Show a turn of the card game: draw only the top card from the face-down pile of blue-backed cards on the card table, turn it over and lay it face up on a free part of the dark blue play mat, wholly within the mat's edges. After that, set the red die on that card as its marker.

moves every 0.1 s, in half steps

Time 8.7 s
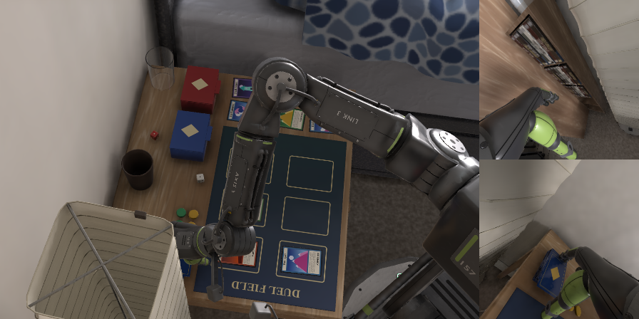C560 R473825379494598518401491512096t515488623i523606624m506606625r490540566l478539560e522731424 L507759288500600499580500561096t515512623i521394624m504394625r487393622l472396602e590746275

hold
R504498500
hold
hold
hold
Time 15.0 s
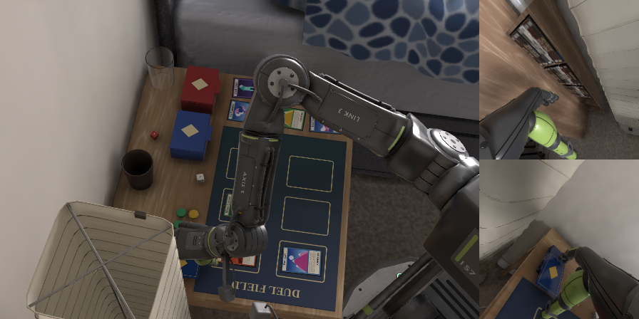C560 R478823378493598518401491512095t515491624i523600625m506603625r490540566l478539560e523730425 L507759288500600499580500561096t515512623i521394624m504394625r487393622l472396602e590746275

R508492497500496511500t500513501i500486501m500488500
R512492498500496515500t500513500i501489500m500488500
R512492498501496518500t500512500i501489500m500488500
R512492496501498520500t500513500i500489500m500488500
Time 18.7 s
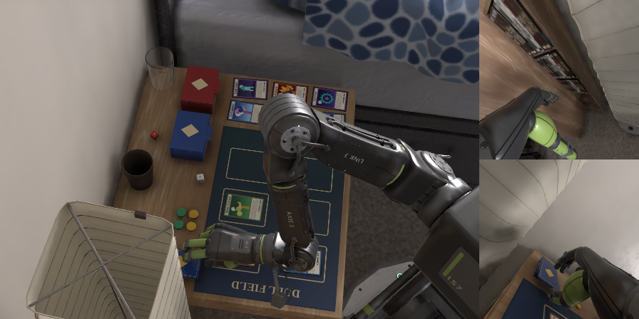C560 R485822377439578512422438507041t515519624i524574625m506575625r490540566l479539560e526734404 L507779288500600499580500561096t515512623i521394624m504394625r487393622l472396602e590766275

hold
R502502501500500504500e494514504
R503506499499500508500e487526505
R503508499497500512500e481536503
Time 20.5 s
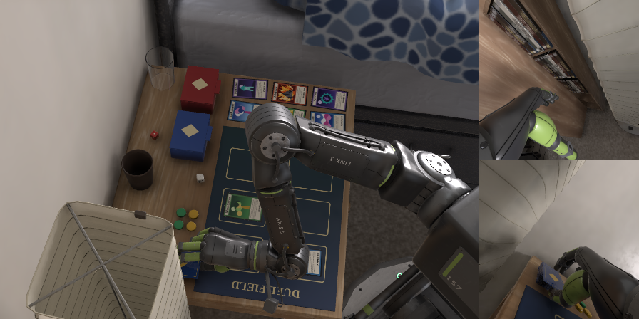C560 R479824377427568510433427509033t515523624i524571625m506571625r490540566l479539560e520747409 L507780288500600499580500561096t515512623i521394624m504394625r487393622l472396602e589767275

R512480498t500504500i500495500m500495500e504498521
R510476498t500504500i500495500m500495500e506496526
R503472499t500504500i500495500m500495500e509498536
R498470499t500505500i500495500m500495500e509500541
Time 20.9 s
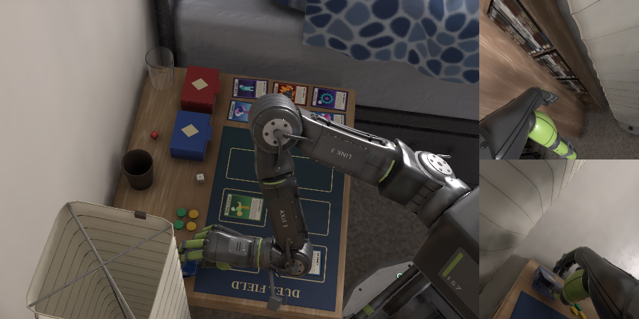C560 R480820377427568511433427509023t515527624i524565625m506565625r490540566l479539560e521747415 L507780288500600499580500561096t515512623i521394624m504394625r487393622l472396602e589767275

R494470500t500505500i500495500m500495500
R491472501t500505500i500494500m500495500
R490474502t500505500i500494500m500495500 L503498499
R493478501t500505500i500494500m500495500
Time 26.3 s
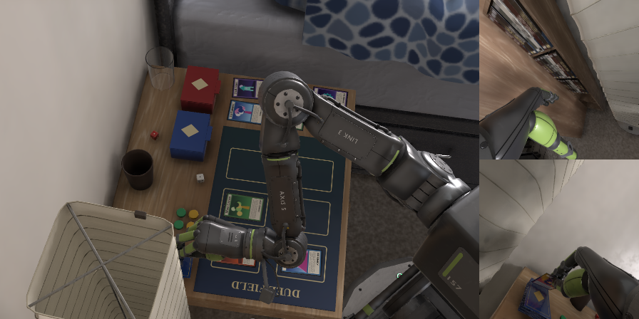C560 R477810377429569510431428510000t515540624i524549625m506552625r490543556l478542551e526742424 L507780288500600499580500561096t515512623i521394624m504394625r487393622l472396602e589766275

R512458507499500482500e537470546
R524462514497500475500e547472559
R537472520495500470500e552482569
R548482524495500465500e553494572
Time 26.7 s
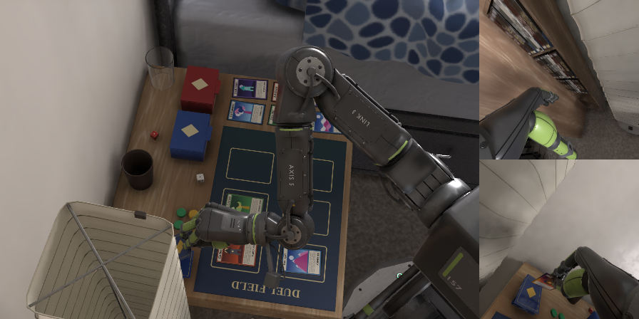C560 R482803380442581508419442511000t515540624i524549625m506552625r490543556l478542551e536736437 L507779288500600499580500561096t515512623i521394624m504394625r487393622l472396602e589766275

R551486528495500465500e555500571
R551488528496500464500
R552490526496500464500
R552490526496500464500
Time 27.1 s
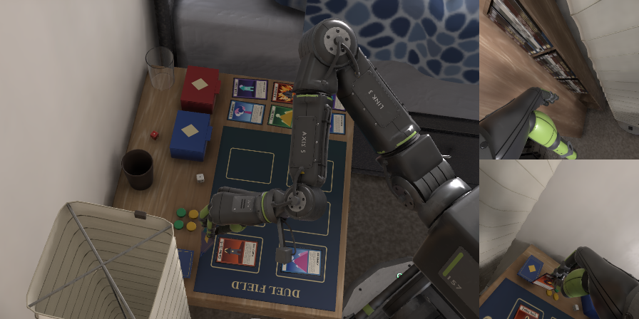C560 R493802386466594505407466513000t515540624i524549625m506552625r490543556l478542551e547737451 L507779288500600499580500561096t515512623i521394624m504394625r487393622l472396602e589766275

R551490528496500464500
R551490530496500464500
R549494529494500463500
R549500527495502461500
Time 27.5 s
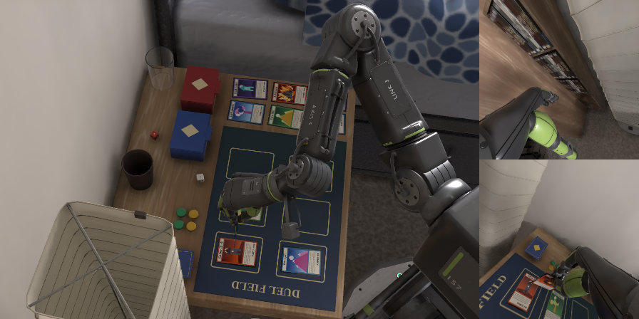C560 R505801393493600501401493513000t515540624i524549625m506552625r490543556l478542551e559737460 L507779288500600499580500561096t515512623i521394624m504394625r487393622l472396602e589766275

R549508527496502462500
R549514527496500464500
R548518526496500464500
R548518526496500464500
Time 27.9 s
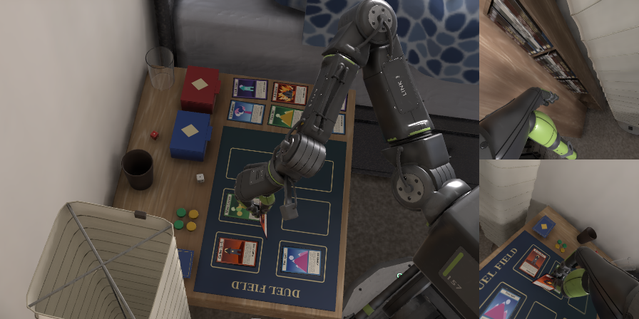C560 R517804399521598497403521513000t515540624i524549625m506552625r490543556l478542551e567738464 L507779288500600499580500561096t515512623i521394624m504394625r487393622l472396602e589766275

R548520526496500464500
R547520528496500464500
R547520528496500462500
R548520526496500464500
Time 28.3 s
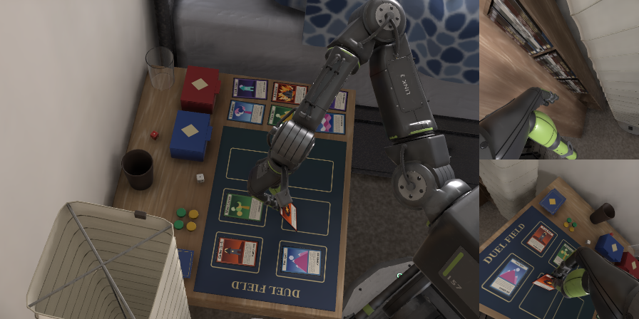C560 R528808405548588494413548512000t515540624i524549625m506552625r490543556l478542551e571739466 L507779288500600499580500561096t515512623i521394624m504394625r487393622l472396602e589766275

R544522525495500465500
R537524520496500468500
R525524513497500475500
R515522506498500484500
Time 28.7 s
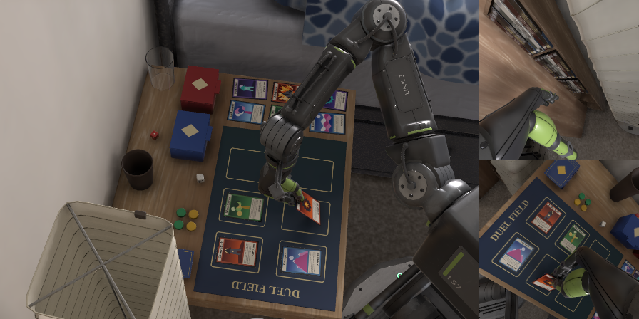C560 R536813409566574491427567510000t515540624i524549625m506552625r490543556l478542551e572740467 L507779288500600499580500561096t515512623i521394624m504394625r487393622l472396602e589766275

R506516502499500491500
hold
Rt503516494i498495498m499493496
R501498498
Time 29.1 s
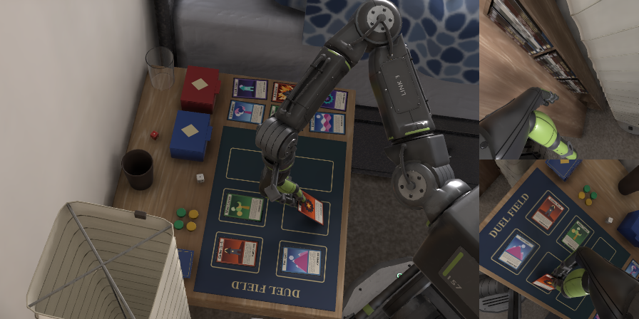C560 R537816410569571490429570510000t515540624i524549625m506552625r490543556l478542551e570741467 L507779288500600499580500561096t515512623i521394624m504394625r487393622l472396602e589766275

hold
hold
hold
R501504498
R499510497
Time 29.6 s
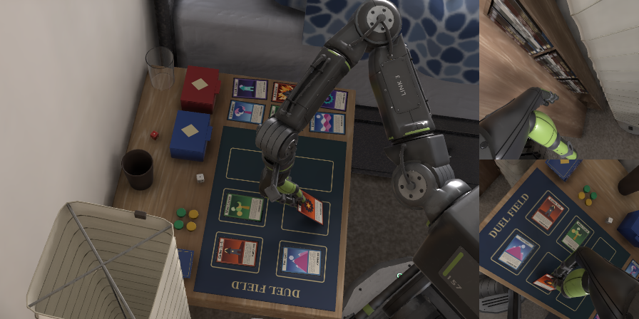C560 R537816410569571490429570510000t514540624i524549625m505551625r490543556l478542551e570741467 L507779288500600499580500561096t515512623i521394624m504394625r487393622l472396602e589766275

R499512497
R499510497
hold
hold
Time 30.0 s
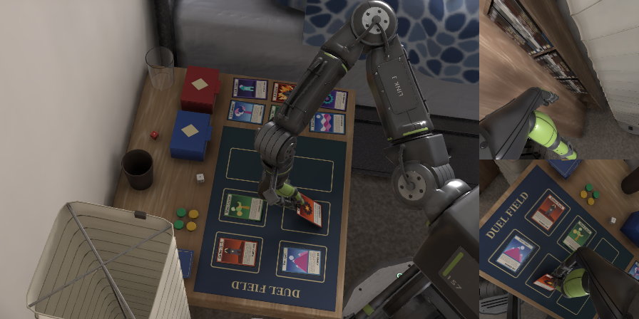C560 R537819409569571491429570510000t514540624i524549625m505551625r490543556l478542551e569742467 L507779288500600499580500561096t515512623i521394624m504394625r487393622l472396602e589766275

hold
R501498498501500503500t501508497i499498499m500497498
R501498498500500504500t500499500i500501500m500499500
R498500499500500504500t500498500i500502501m500502500
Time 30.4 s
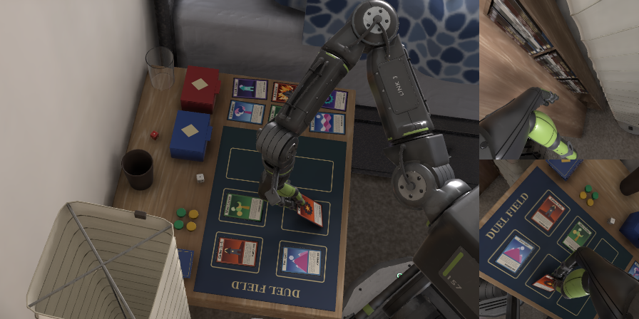C560 R537819409568573491428569510000t514537625i523549625m505552625r490543556l478542551e569742467 L507779288500600499580500561096t515512623i521394624m504394625r487393622l472396602e589766275

R496504500502500505500t501497500i500504501m500504500
R494508500501500507500t501491500i501515501m500511500r500499502l500499501
R496508500500500506500t501481499i501523500m500516500r500497503l500500503
R496510500500500504500t500486499i500520499m501515500r500498506l500499503
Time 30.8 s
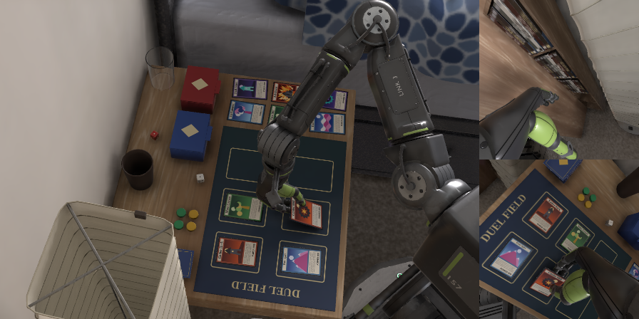C560 R535821410565576491425566510027t515524624i524566626m505566625r490540559l478541553e569742467 L507779288500600499580500561096t515512623i521394624m504394625r487393622l472396602e589766275

R496512498502500505500t500493500r500499504l501498506
R498512499501500507500i500503500m501504500r500500503
R500510500500500506500r500500502l500500503
R501510498500500506500r500500502l500500502
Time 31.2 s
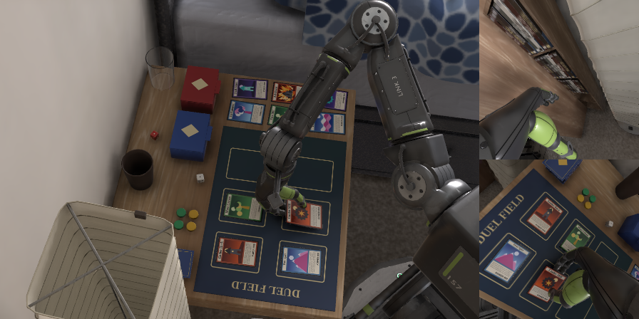C560 R534824410562578491422562510037t515521625i524572626m506572625r490540563l478540558e569742467 L507779288500600499580500561096t515512623i521394624m504394625r487393622l472396602e589766275

R501508498502500505500r500500502
R496506500502500505500r500500502
R491504501r500500502
R487502501
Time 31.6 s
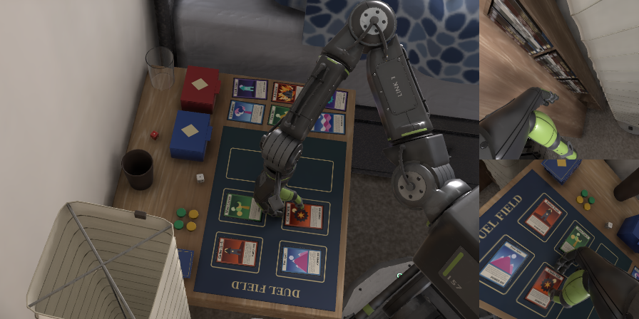C560 R533826410559580492421560511036t515521625i524572626m506572625r490540566l478539559e568742466 L507779288500600499580500561096t515512623i521394624m504394625r487393622l472396602e589766275

R484496502
R487484501
R489474500
R491470501
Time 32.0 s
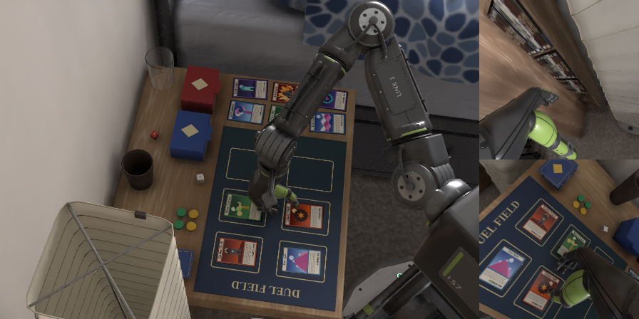C560 R530822410559580492421560511036t515521625i524572626m506572625r490540566l478539559e568742466 L507779288500600499580500561096t515512623i521394624m504394625r487393622l472396602e589766275

R493472501
R496482500
R501492498
hold
hold
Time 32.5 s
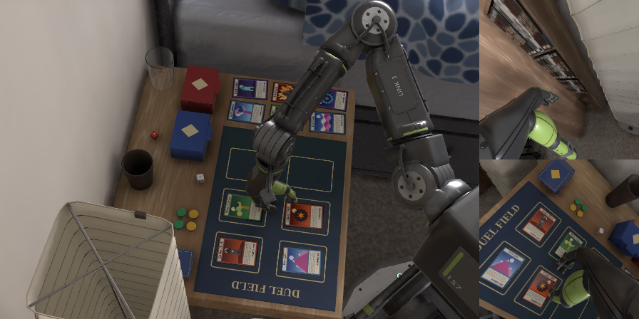C560 R529819410559580492421560511036t515521625i524572626m506572625r490540566l478539559e568742466 L507779288500600499580500561096t515512623i521394624m504394625r487393622l472396602e589766275

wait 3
R501500498
hold
hold
R500498500
hold
R497494501501498503500
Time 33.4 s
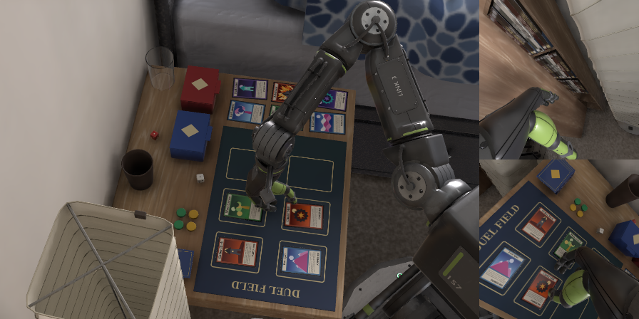C560 R529820410559580492421560511036t515521625i524572626m506572625r490540566l478539559e568742466 L507779288500600499580500561096t515512623i521394624m504394625r487393622l472396602e589766275

R491488507500494506500
R479478515498486510500
R467468523496478514500
R459462531498472516500
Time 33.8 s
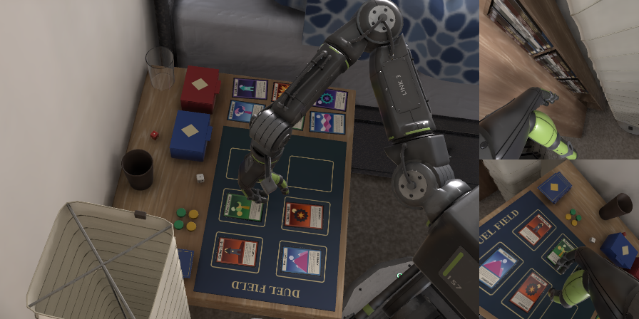C560 R523815415553585498415553499036t515521625i524572626m506572625r490540566l478539559e571742467 L507779288500600499580500561096t515512623i521394624m504394625r487393622l472396602e589766275

R452460537498468521500
R447464539498468521500
R444474542498468521500
R440482545498468521500
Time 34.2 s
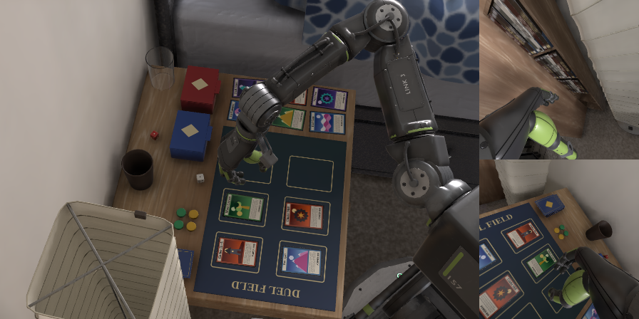C560 R510808424539592508411540477036t515521625i524572626m506572625r490540566l478539559e574744469 L507779288500600499580500561096t515512623i521394624m504394625r487393622l472396602e590766275

R437486548498468521500
R437488548498468521500
R437490548498466521500
R436490549498466521500
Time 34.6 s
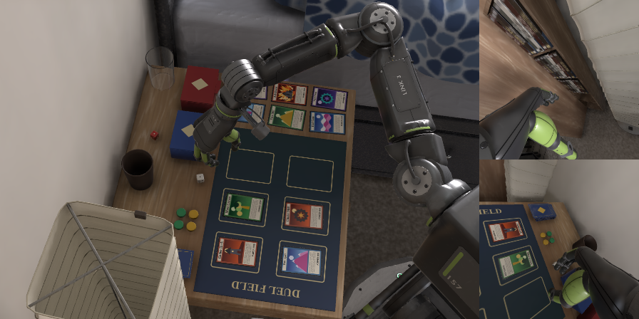C560 R495807435522597513415526455036t515521625i524572626m506572625r490540566l478539559e573750471 L507779288500600499580500561096t515512623i521394624m504394625r487393622l472396602e590766275

R436488549498468521500
R436488549498468521500
R438490550498468521500
R438490550498468521500
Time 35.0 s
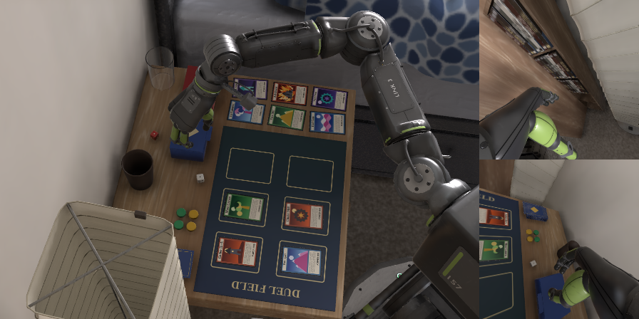C560 R480805446505599514425512435036t515521625i524572626m506572625r490540566l478539559e569757472 L507779288500600499580500561096t515512623i521394624m504394625r487393622l472396602e590767275

R438492550498468521500
R440500546499470519500
R446512541499476517500
R453528535499484513500
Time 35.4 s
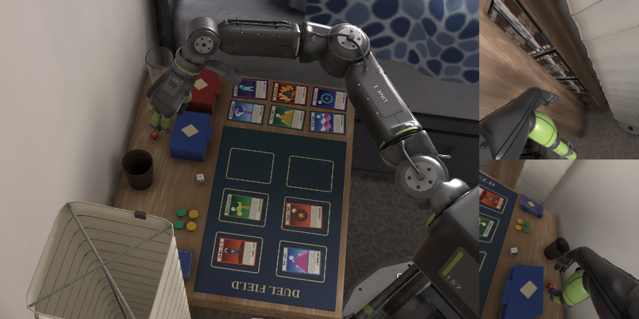C560 R467807456490599511439502421036t515521625i524572626m506572625r490540566l478539559e560764470 L507779288500600499580500561096t515512623i521394624m504394625r487393622l472396602e590767275

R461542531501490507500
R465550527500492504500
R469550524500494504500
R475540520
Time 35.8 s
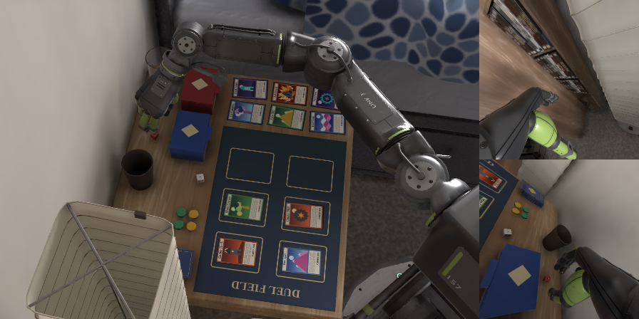C560 R459818462486599510443500418036t515521625i524572626m506572625r490540566l478539559e551770466 L507779288500600499580500561096t515512623i521394624m504394625r487393622l472396602e590767275

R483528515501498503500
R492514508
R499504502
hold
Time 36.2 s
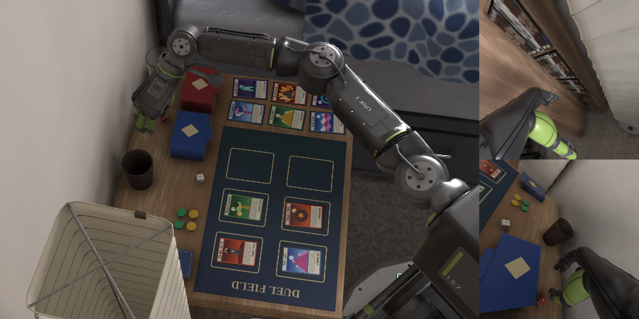C560 R457821463485598510444500417036t515521625i524572626m506572625r490540566l478539559e548772464 L507779288500600499580500561096t515512623i521394624m504394625r487393622l472396602e590767275

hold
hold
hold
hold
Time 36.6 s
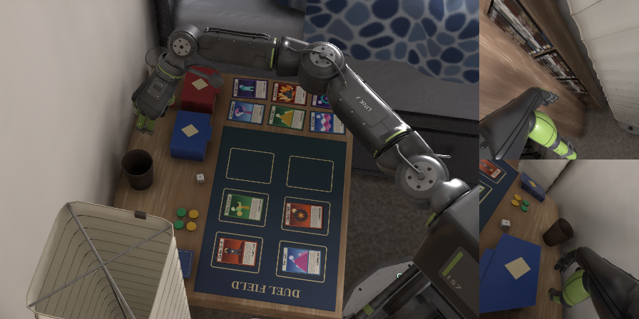C560 R457821463485598510444500417036t515521625i524572626m506572625r490540566l478539559e548772464 L507779288500600499580500561096t515512623i521394624m504394625r487393622l472396602e590767275

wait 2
R504492506502498501500t500504499i500497499m500499499
R507490514503496499500t501509498i500495499m500497499r500501498l501500499
R513488527505496498500t500504500i500498500m500499500r500501500l501500500
R514486538508494497500t500506499i500497500m500497500r500500499l500500499
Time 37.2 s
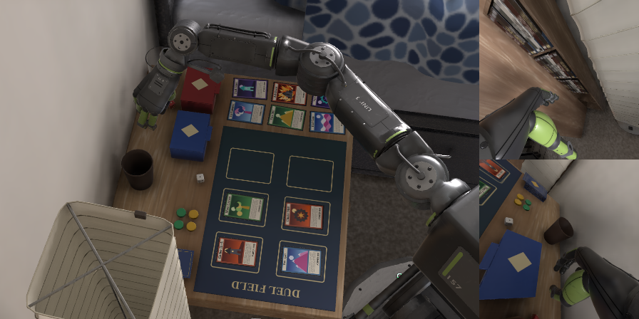C560 R459820466486598512446502416027t515527624i524568625m506570624r490541565l479539559e548772463 L507779288500600499580500561096t515512623i521394624m504394625r487393622l472396602e590767275

R516484546510492498500t500497501i500501501m500501501r500500501l500500501
R517486548510492496500i500501500m500500501
R518490546510492496500t500496501i500502500r500500501
R516494539508494497500
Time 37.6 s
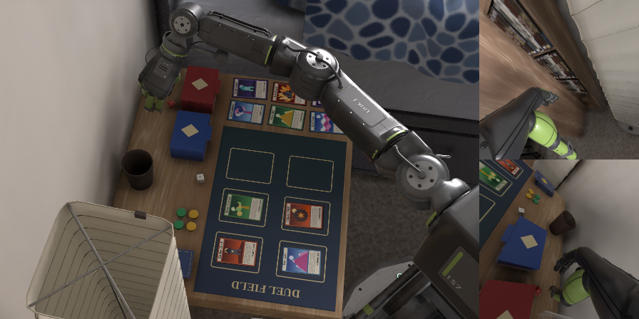C560 R462817477487598518451509413030t515525624i524569625m506570626r490540566l479539560e544773461 L507779288500600499580500561096t515512623i521394624m504394625r487393622l472396602e590767275

R512496529505496498500
R510498517
R507498505503498499500
hold
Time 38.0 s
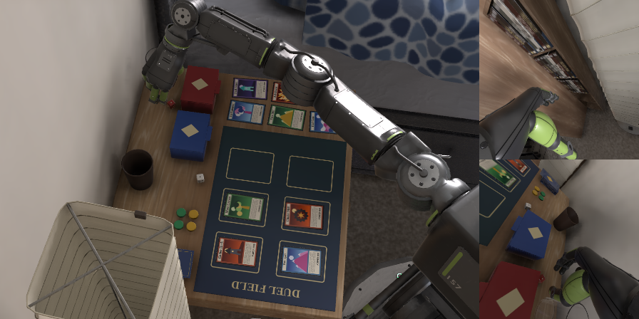C560 R463817482488597519453512413031t515524625i524570625m506570626r490540566l479539560e541774458 L507779288500600499580500561096t515512623i521394624m504394625r487393622l472396602e590767275

hold
hold
hold
hold
R505498498
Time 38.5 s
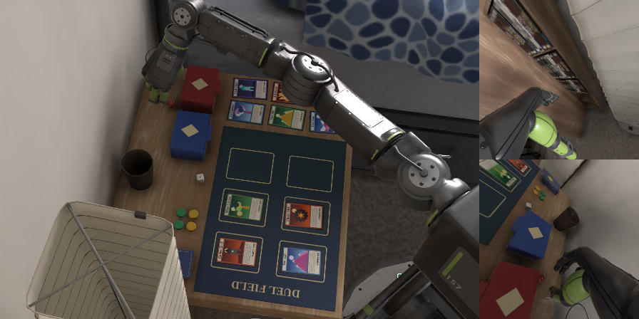C560 R463817482488597520453512413031t515524625i524570625m506570626r490540566l479539560e541774458 L507779288500600499580500561096t515512623i521394624m504394625r487393622l472396602e590767275

hold
hold
hold
R505504498497500501500
